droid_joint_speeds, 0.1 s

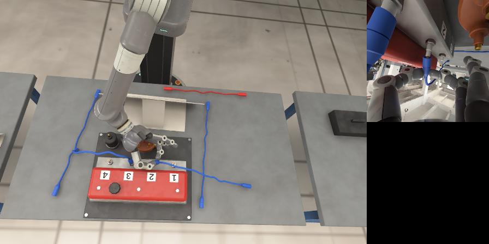R joints -18 59 -25 99 -48 -77 -44, 717 192 146, 40 74 -54, -91 38 -16, 10, tips 0 -20 159, 30 94 177, 0 13 161, -30 94 177. Torso joints 899. Base. Camera 955 244 1055, -43 2 -90, -18 98 11

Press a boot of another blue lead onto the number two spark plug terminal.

[-0.13, -0.07, -0.09, 0.08, -0.02, 0.24, 0.07, 1.00, 0.000, 0.010, -0.007, 0.000, 0.000, 0.000, 0.000, -0.013, -0.015, 0.000, 0.013, 0.000, 0.000, 0.000, 0.000, 0.00]
